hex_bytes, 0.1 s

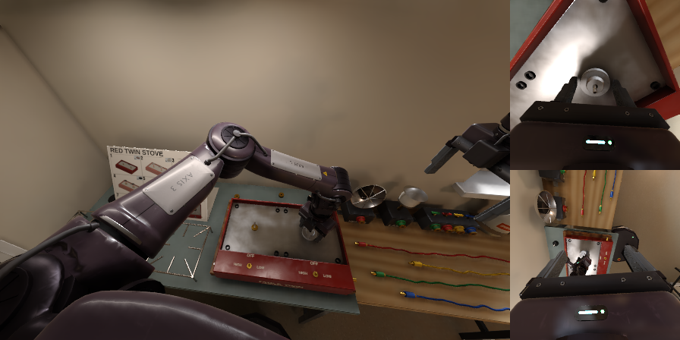R 409 278 223, 0 100 0, 8 0 -100, 110. L 205 624 300, 0 100 0, 62 0 -78, 66. Base. Camera 695, 0 70 71, 100 0 0

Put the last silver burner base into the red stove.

8008008008008008000007FA7FC7E5800800800654800800800
